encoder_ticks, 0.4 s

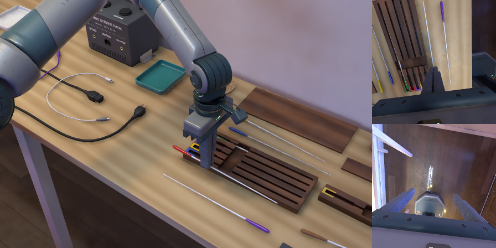R joints 93 8 -65 78 88 -115 71, 633 11 242, 0 0 -100, 0 -100 0, 128. L joints 16 109 -34 118 99 -66 18, 372 583 55, 0 -1 -100, -1 -100 1, 2. Torso joints 645. Camera 788 -46 859, -45 59 -67, 80 60 -1
3111,2136,1306,2935,3048,736,2851,128,2233,3286,1658,3395,3176,1292,2252,2,645

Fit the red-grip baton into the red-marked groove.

3111,2136,1306,2936,3049,736,2851,128,2224,3244,1673,3202,3206,1246,2102,0,645
